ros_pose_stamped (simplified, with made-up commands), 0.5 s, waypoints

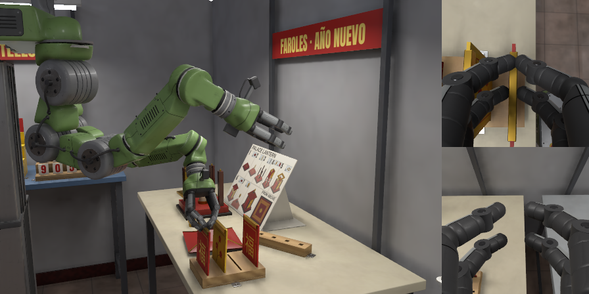R 547 -449 435, 87 0 -50, 0 -100 0, 18, tips 18 -17 147, 18 17 146, -18 17 146, -18 -17 147. L 419 -246 164, -4 -57 -82, -100 2 4, 0, tips 18 6 147, 18 -7 147, -18 -13 147, -18 9 147. Base. Camera 76 -1325 576, 34 93 -17, 94 -35 -2
right_pose: {position: {x: 0.5469, y: -0.4487, z: 0.4346}, orientation: {x: -0.866, y: 0.000, z: -0.500, w: 0.001}}
right_gripper: {position: 0.0175}
right_thumb: {thumb_x: 0.0184, thumb_y: -0.0167, thumb_z: 0.1466}
right_index: {index_x: 0.0184, index_y: 0.0168, index_z: 0.1463}
right_middle: {middle_x: -0.0184, middle_y: 0.0174, middle_z: 0.1464}
right_ring: {ring_x: -0.0184, ring_y: -0.0170, ring_z: 0.1466}
left_pose: {position: {x: 0.4186, y: -0.2464, z: 0.1644}, orientation: {x: 0.670, y: -0.678, z: 0.198, w: 0.228}}
left_gripper: {position: 0.0000}
left_thumb: {thumb_x: 0.0184, thumb_y: 0.0060, thumb_z: 0.1470}
left_index: {index_x: 0.0184, index_y: -0.0070, index_z: 0.1471}
left_middle: {middle_x: -0.0184, middle_y: -0.0134, middle_z: 0.1467}
left_ring: {ring_x: -0.0184, ring_y: 0.0089, ring_z: 0.1468}
base: {forward: 0.0000, left: 0.0000, turn_left: 0.000}

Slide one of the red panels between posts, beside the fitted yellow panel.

right_pose: {position: {x: 0.5470, y: -0.4487, z: 0.4345}, orientation: {x: -0.866, y: 0.000, z: -0.500, w: 0.001}}
right_gripper: {position: 0.0176}
right_thumb: {thumb_x: 0.0184, thumb_y: -0.0168, thumb_z: 0.1466}
right_index: {index_x: 0.0184, index_y: 0.0169, index_z: 0.1463}
right_middle: {middle_x: -0.0184, middle_y: 0.0169, middle_z: 0.1463}
right_ring: {ring_x: -0.0184, ring_y: -0.0167, ring_z: 0.1465}
left_pose: {position: {x: 0.4202, y: -0.2464, z: 0.1947}, orientation: {x: 0.670, y: -0.678, z: 0.198, w: 0.228}}
left_thumb: {thumb_x: 0.0184, thumb_y: 0.0046, thumb_z: 0.1452}
left_index: {index_x: 0.0184, index_y: -0.0038, index_z: 0.1450}
left_middle: {middle_x: -0.0184, middle_y: -0.0065, middle_z: 0.1447}
left_ring: {ring_x: -0.0184, ring_y: 0.0006, ring_z: 0.1450}
